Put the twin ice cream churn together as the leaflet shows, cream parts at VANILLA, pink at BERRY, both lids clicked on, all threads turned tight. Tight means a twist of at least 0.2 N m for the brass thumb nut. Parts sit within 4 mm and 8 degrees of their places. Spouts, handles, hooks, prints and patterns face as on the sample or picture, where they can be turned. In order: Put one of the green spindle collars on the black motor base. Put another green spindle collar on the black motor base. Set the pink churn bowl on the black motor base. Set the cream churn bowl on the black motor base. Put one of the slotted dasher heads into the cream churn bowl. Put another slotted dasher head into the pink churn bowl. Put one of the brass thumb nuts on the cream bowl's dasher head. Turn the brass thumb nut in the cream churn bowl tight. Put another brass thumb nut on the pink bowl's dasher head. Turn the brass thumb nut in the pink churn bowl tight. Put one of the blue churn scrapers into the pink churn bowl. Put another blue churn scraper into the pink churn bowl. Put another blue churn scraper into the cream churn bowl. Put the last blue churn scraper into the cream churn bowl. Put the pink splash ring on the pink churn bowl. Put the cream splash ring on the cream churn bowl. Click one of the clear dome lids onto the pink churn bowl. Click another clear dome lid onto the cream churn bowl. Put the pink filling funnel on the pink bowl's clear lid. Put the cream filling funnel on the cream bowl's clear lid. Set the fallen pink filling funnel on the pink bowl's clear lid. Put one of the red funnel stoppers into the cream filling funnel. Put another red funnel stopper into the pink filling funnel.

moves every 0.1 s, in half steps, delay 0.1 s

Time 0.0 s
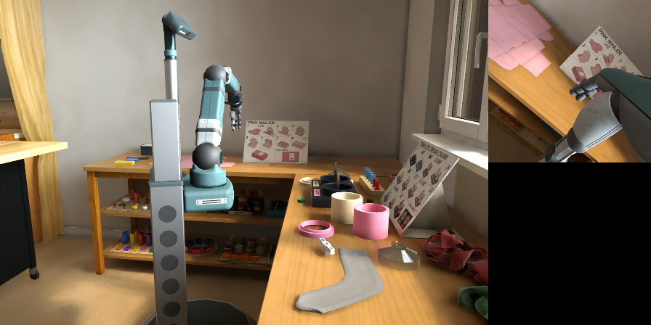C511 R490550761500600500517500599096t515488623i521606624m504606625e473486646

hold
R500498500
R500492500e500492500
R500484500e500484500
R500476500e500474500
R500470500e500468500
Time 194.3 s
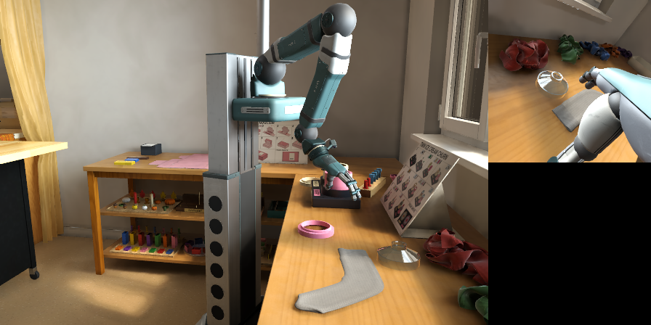C511 R578581538525597500531492405096t515464607i521629607m504630608e570450539

R563456514496474507500t500512509i500488509
R577450519496468507500t500509507i500488509m500488509
R584446527493464507500t500506504i500488508m500488508
R587444532493464507500i500488507m500488507
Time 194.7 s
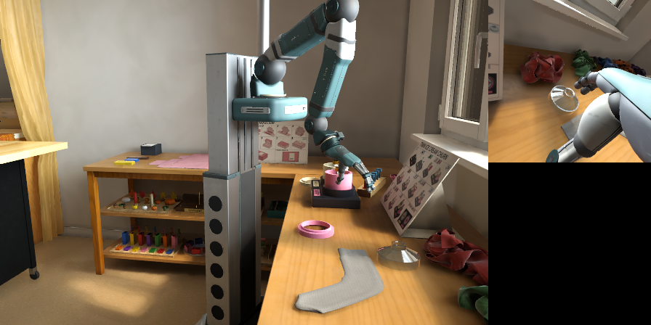C511 R592572541520598501551491414096t515476616i521616619m504616620e575435553

R587444538495464506500t500504502i500485505m500487504
R587444544495464506500t500505503i500486503m500488502
R585448549495464506500t500507504i500491501m500489500
R584450557493464505500t500508504i500487500m500488500
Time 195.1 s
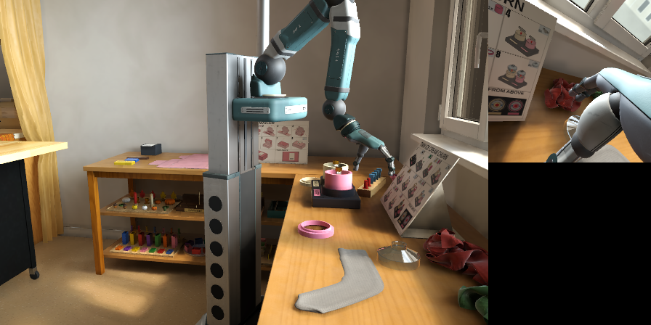C511 R609560549515599501572490432096t515482620i521598625m504601625e576422569

R581452562493464505500t500512504i500488500m500488500
R580454567493464505500t500512502i500488500m500487500
R577458572493464505500t500509501i500488500m500488500
R578462578492464503500t500513500i500488500m500488500
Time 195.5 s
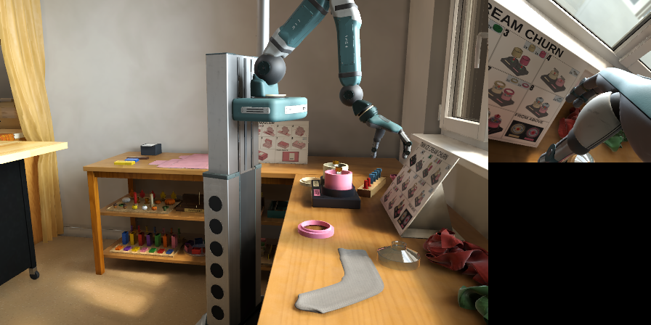C511 R626550562511599499588490454075t515495624i521584625m504586625e574414583

R572466584492464503500t500513500i500488500m500488500
R568470589492464503500t500513500i500489500m500488500
R564476593492464503500t500512500i500495500m500495500
R562482596493464502500t500512500i500496500m500495500
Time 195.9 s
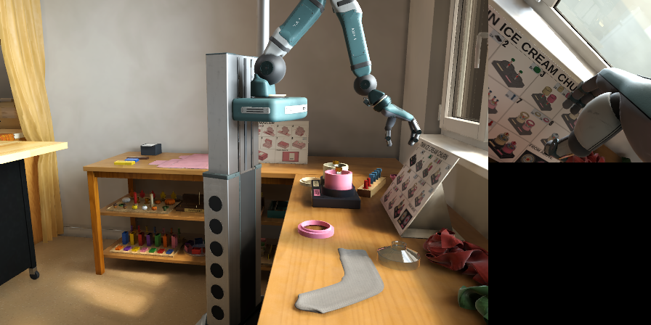C511 R641543579508599495598491480046t515509624i521570625m504571625e574412593

R558488600493466502500t500512500m500497500
R552492604493466502500t500511500
R547498607492466500500t500504499i500496499m500498499
R540504608492466500500t501518496i500487497m500493498
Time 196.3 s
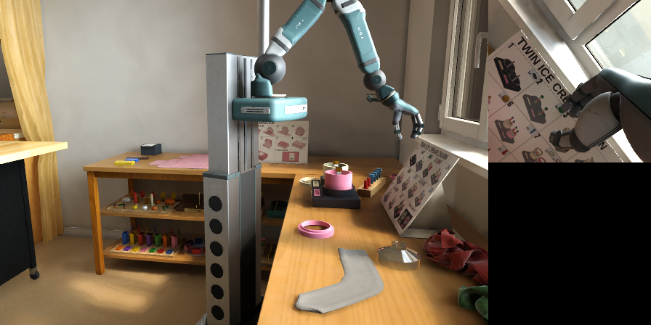C511 R652541600508599491599492506030t515523624i521567625m504568625e577413603

R533512610493466499500t500504500i500497500m500499500
R530516610493468499500t502519495i500490497m500494499
R524524611493468499500t499495502i500508502m500504502
R518528611493470499500m500503501
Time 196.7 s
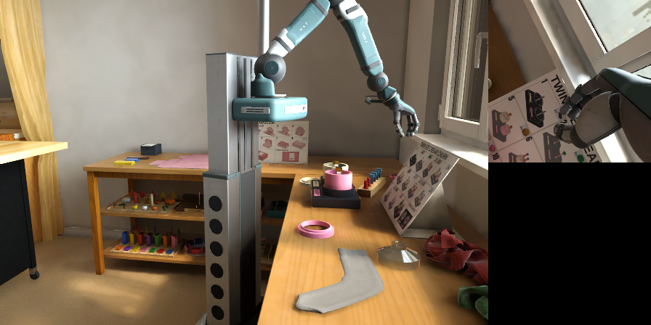C511 R659543622511598487595493531010t516536622i521558623m504563624e582418612

R514534610493470499500
R510538609493472499500t500495501
R504544606494472497500i500501500
R501548603494472497500
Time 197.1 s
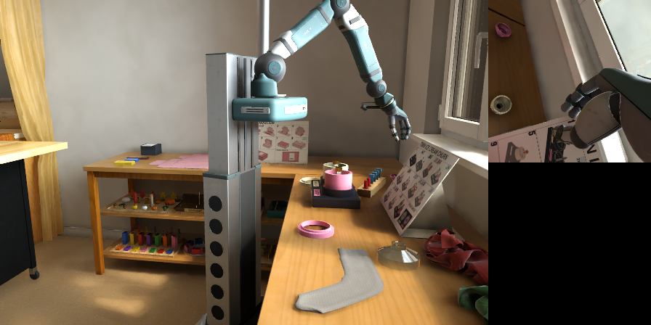C511 R662551645515598484586495551025t515527624i521567626m504567625e588426624

R495552601494474497500
R492556598494474497500
R489560595494476497500
R486562593496476499500
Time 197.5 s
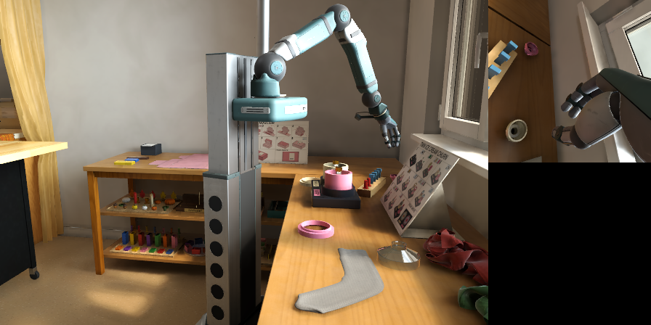C511 R662562665520596482574497568025t515527624i521567626m504567625e592437635

R482566592497478497500
R480568587496478496500
R480566582496478496500
R478564575497480497500
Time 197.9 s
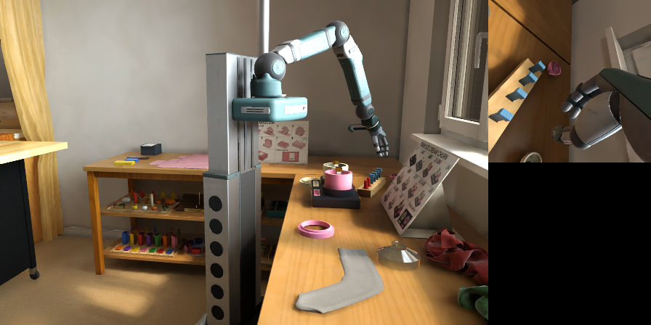C511 R659577684524595482561499579025t515527624i521567626m504567625e593451646

R481556563499484499500
R483546549499488499500
R489526527
R496508510500498500500
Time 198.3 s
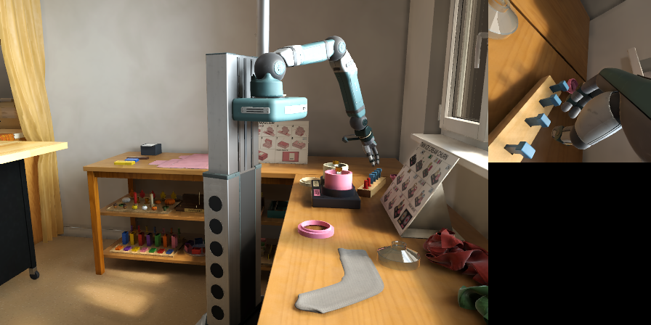C511 R655588696527595483552500585025t515527624i521567626m504567625e593461652

hold
hold
hold
hold
R501514499
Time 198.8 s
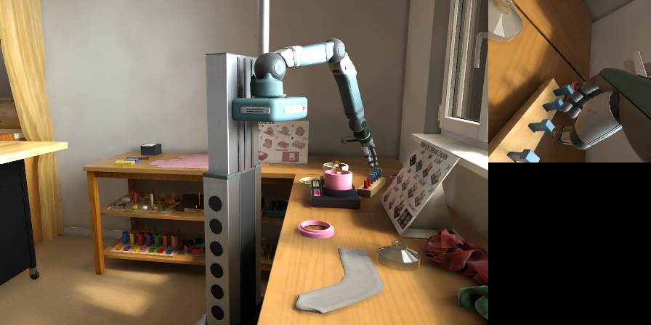C511 R655588696527595483552500585025t515527624i521567626m504567625e592461653

R504528496
R505534494500502500500
R507532495
R505530494
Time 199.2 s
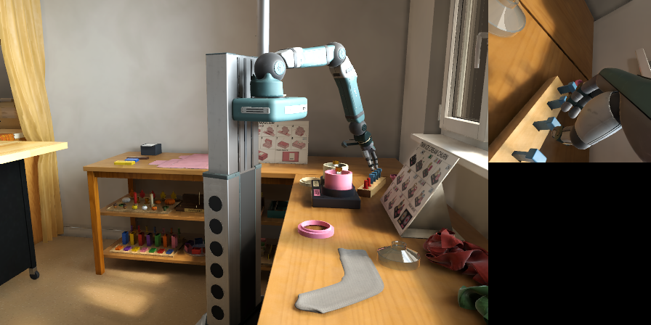C511 R656594696527595483553500585025t515527624i521567626m504567625e594467653

R507524495
R503514497
hold
R499500499
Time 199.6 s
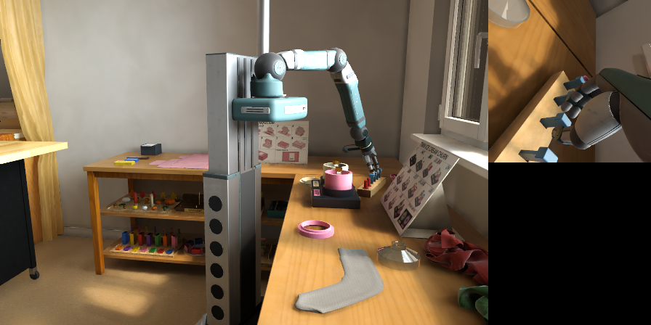C511 R657598695527595483553500585025t515527624i521567626m504567625e594470653

hold
Rt500505500i500494500m500495500
hold
Rt500505500i500494500m500495500
Rt500504500i500494500m500495500
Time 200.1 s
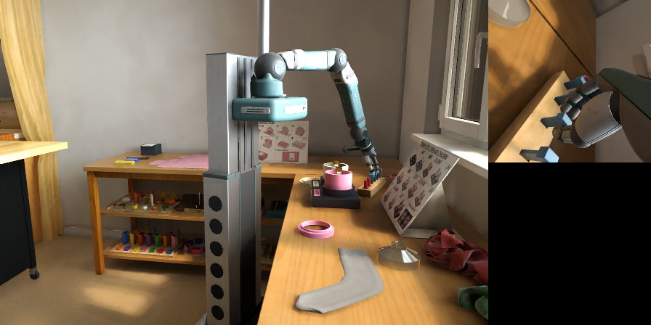C511 R657598695527595483553500585017t515530624i521562626m504563625e594470653

Rt500504500i500494500m500495500
Rt500504500i500494500m500495500
Rt500502500i500493500m500495500
Ri500497499m500499499
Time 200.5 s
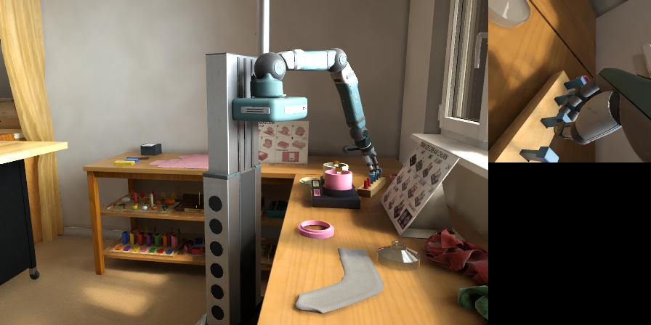C511 R657598695527595483553500585010t515533625i521557626m504558626e594470653

Rt500508497i500494497m500498498
Rt501515495i499492496m500497498
R500496500t502518494i499490496m500496498
R500474500
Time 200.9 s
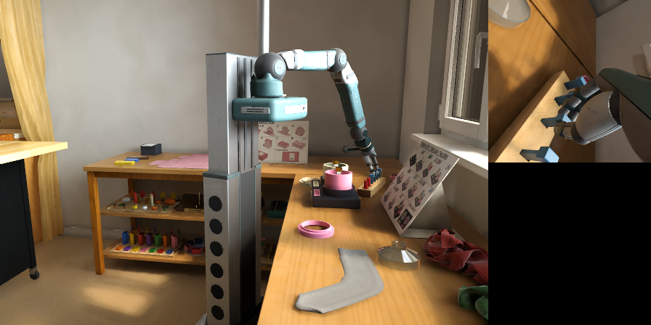C511 R657598695527595483553500585008t515534624i521556626m504557625e594470653

R500450500i499489496m500495498
R496426502
R489414506
R470412519500494500500
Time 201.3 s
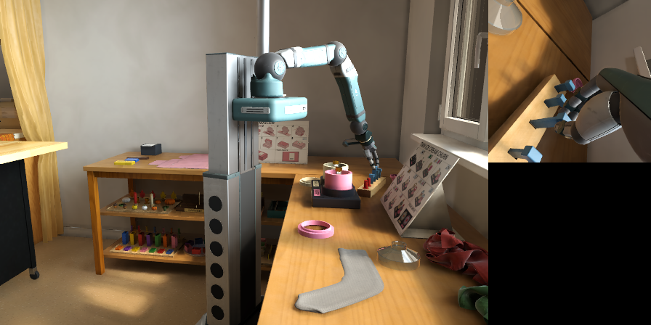C511 R656586695527595483553500585007t515534624i521556626m504557625e592457652

R451420531500490500500
R434434540501486499500
R424444545501486499500
R422452548500484500500
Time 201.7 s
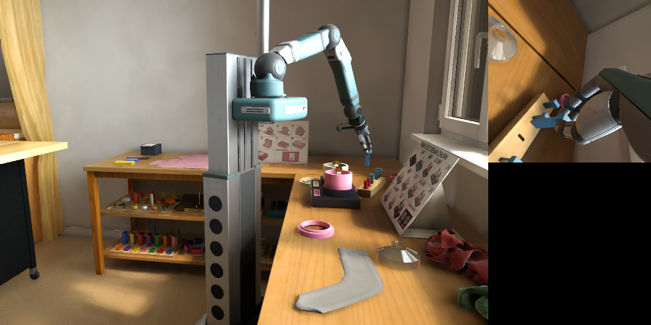C511 R645570702530594486546499589007t515534624i520556626m504557625e583442654

R419456551500482500500
R415462553500482500500
R415464553500482500500
R415466553500482500500
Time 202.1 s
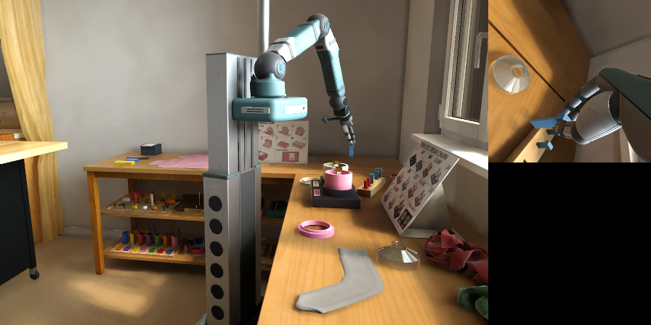C511 R627561713532594490534498594007t515534624i520556626m504557625e573434657

R418468550500482500500
R433472542500486500500
R451478531501490499500
R474488517
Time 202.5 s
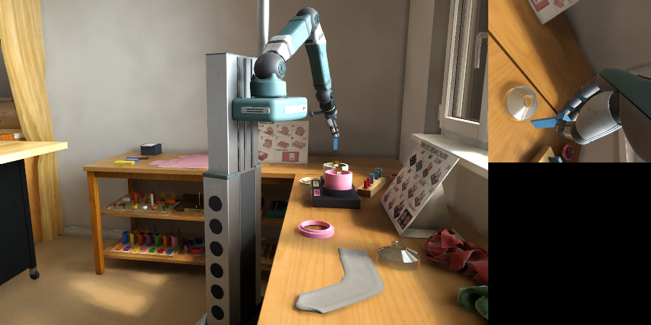C511 R612554722533594494522498597007t515534624i520556626m504557625e564428659

R489496506500498500500
hold
hold
B500500500
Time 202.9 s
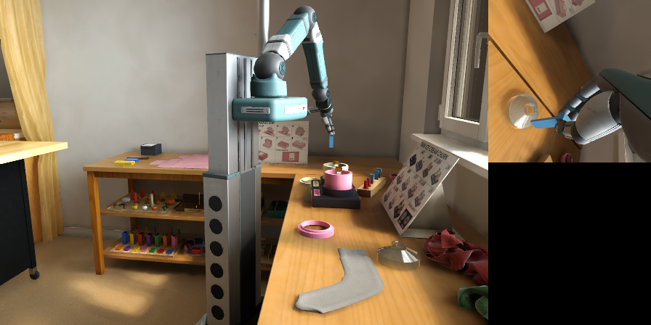C511 R610553724533594495521498598007t515534624i520556626m504557625e564428659

B498500497
B495500490
B490500481
R500500500 B486500472
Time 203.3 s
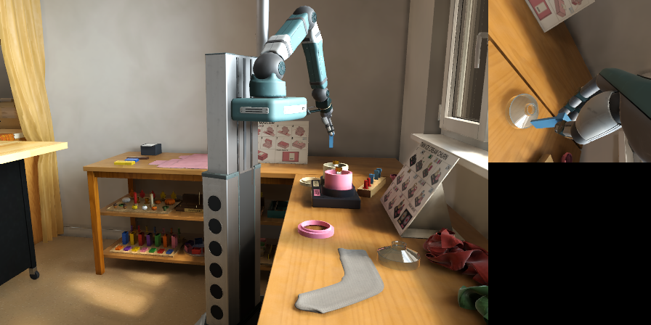C511 R610554723533594495522498597007t515534624i520556626m504557625e563428660

B482501464
R501500499 B478501456
B474502449
B471502441
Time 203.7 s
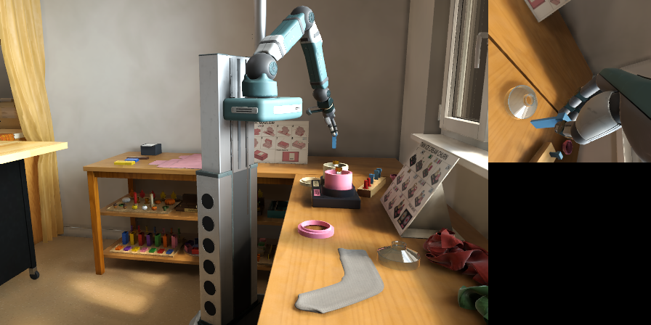C511 R614554717532594491532498595007t515534624i520556626m504557625e560428659

B468503435
R501500499 B465503430
B462504426
B459504423
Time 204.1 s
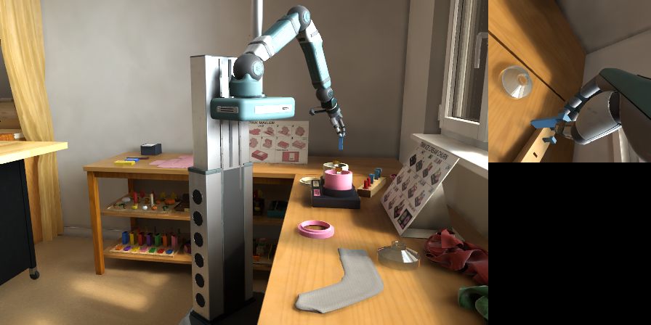C511 R620554704530594485549498587007t515534624i520556626m504557625e556428657

B456505421
B455505419
B454505417
B452505417
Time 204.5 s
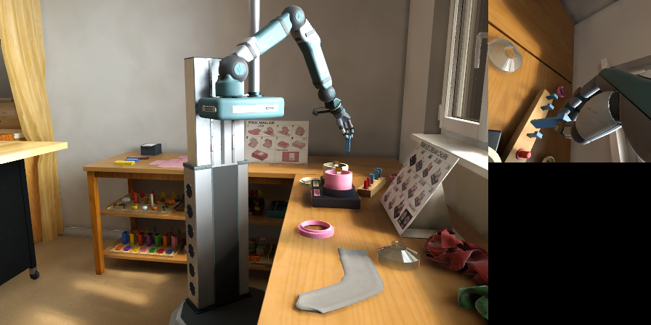C511 R623554687526594478569498573007t515534624i520556626m504557625e550428657

B451505416
B451505416
B451505417
R500500497 B451505417
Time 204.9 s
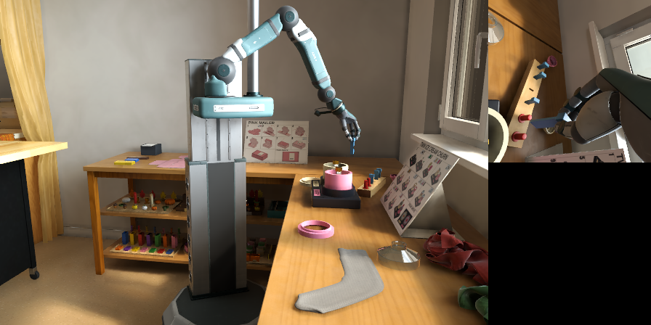C511 R622554669519594473585498553007t515534624i520556626m504557625e544428659

B452505418
B453505420
B454505423
B456505426
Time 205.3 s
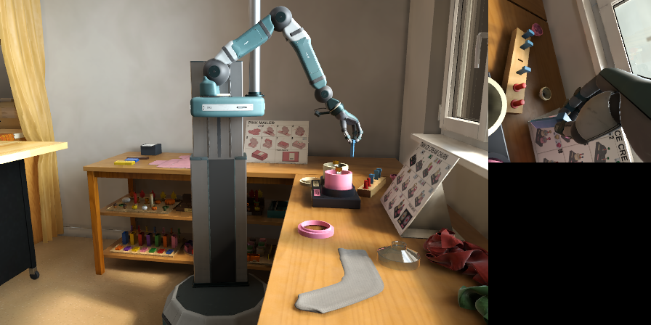C511 R616554652512594469595498530007t515534624i520556626m504557625e538428662

B458504430
B460504434
B462504437
R500500500 B465503442
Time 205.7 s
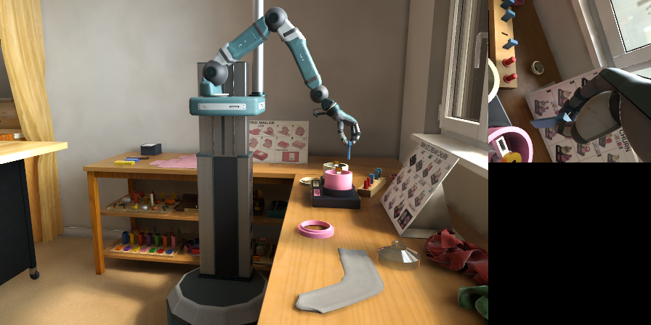C511 R609554640505594467600498508007t515534624i520556626m504557625e534428665

B468503450
B472503456
B475502462
R500500500 B479502470
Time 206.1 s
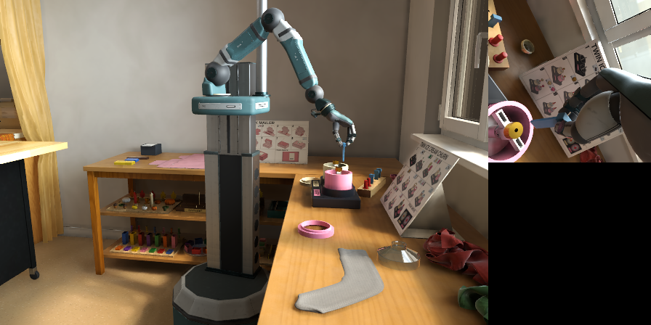C511 R601554631500594466600498493007t515534624i520556626m504557625e532428669

B483502475
B486501481
Rt501515495i500488495m501496499 B490501487
R501500501 B495501493
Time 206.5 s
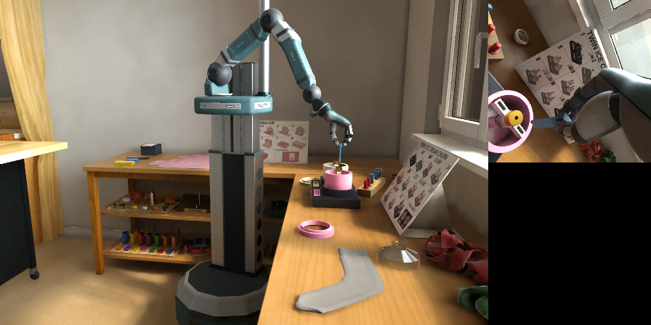C511 R598554629498594467599498486007t515534624i521556626m504557625e531428671

hold
R499500499
hold
hold
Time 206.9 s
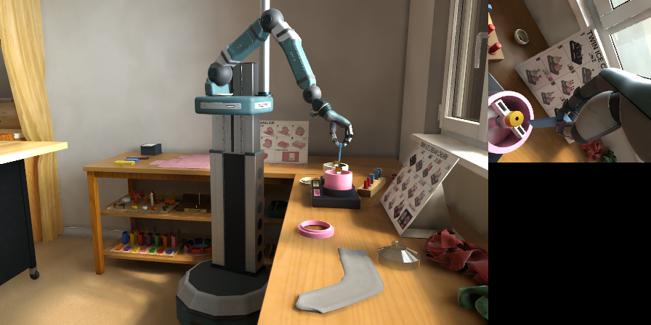C511 R599554630498594467599498486007t515534624i522555626m504558626e531428671

hold
hold
hold
hold
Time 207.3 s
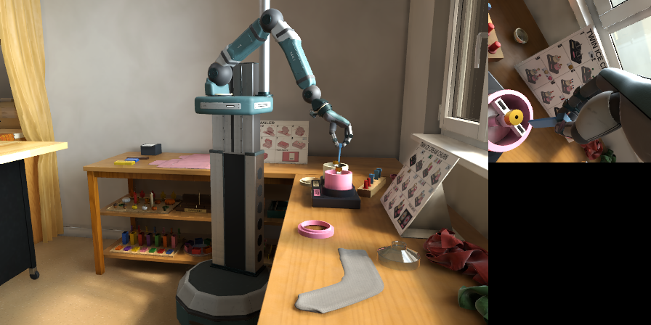C511 R598554629497594467599498486007t515534624i522555625m504558626e531428671

hold
B500500501
B500500506
B500500514
Rt503516495m500495498 B500500524
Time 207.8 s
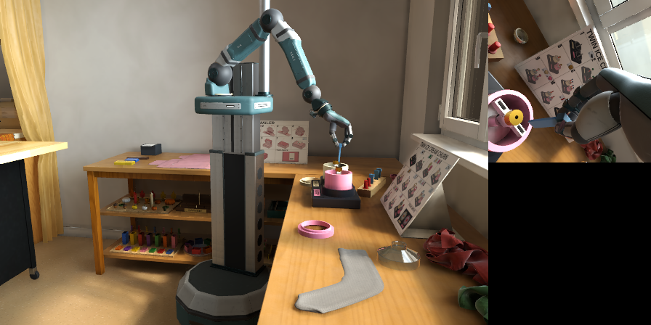C511 R599554630498594467599498487007t515534624i522555625m504558626e532428672

B499500533
R501500501 B499500541
B499500550
R500500503 B500500557
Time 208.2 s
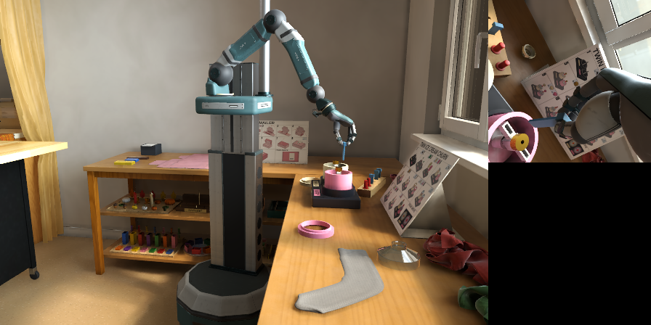C511 R608554643501594467600498497007t515534624i522555626m504557626e537428679

B499500562
B499500567
B498500572
B499500577
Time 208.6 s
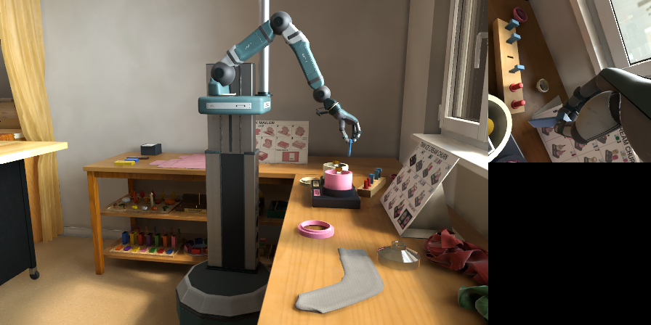C511 R620554669508594468599498516007t515534624i522555626m504557626e545428691

B499500580
R499498501 B498500582
B498500583
R500500503 B498500584
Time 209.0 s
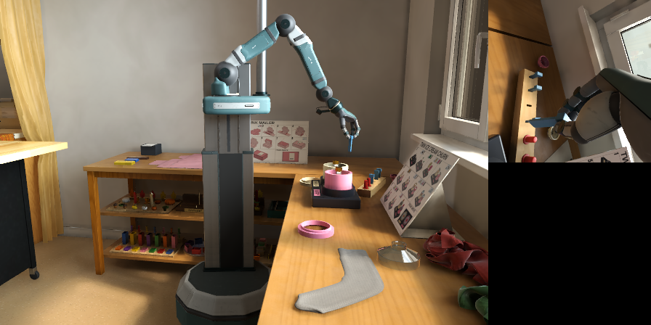C511 R628554704515594470592498539007t515534624i522555626m504557626e550428707

B498500583
R500500500500500500500 B498500581
B499500578
B499500574
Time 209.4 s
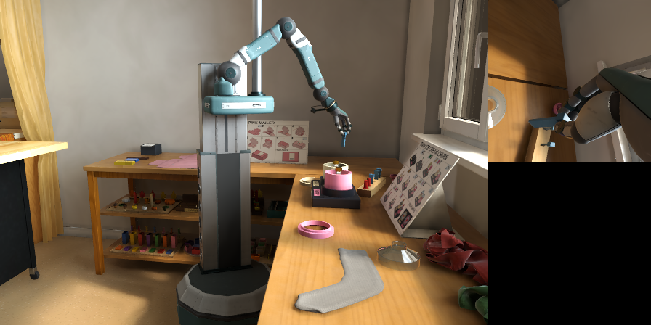C511 R628554741522594475580498561007t515534624i522555626m504557626e551428725

B498500569
R499498499 B498501563
B499501556
R499500499 B499501549
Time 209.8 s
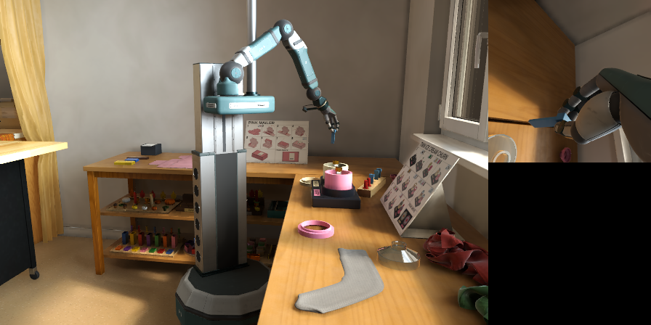C511 R621554770526594480566498575007t515534624i522555626m504557626e548428738

R500500497 B499501541
B499501533
R500500500 B499501525
R501500499 B499501516
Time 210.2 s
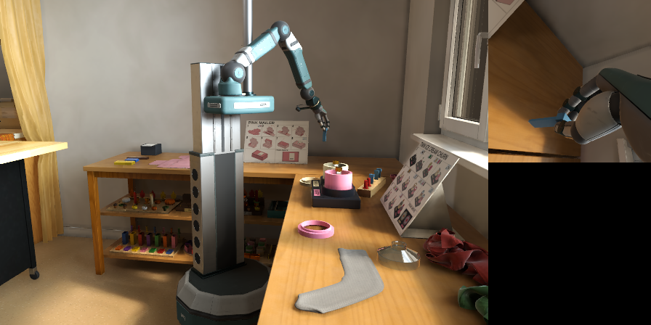C511 R614554786529594483557498582007t515534624i522555626m504557626e546428745

hold
R500500497
hold
Rt504516495m500495497
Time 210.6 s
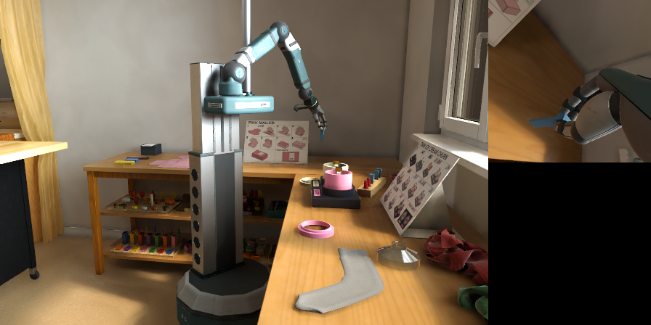C511 R613554788529594483555498583007t515534624i522555626m504557626e546428746

hold
hold
R497498473500504500500 B500500500
R494498444500508500500
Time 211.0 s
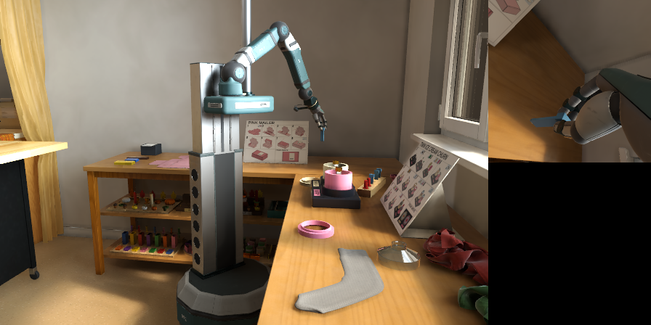C511 R613554788529594483556498583007t516534624i522556626m504557625e546428745

R490496418501512499500
R489496404501516499500
R490496394500518500500
R490496391500520500500
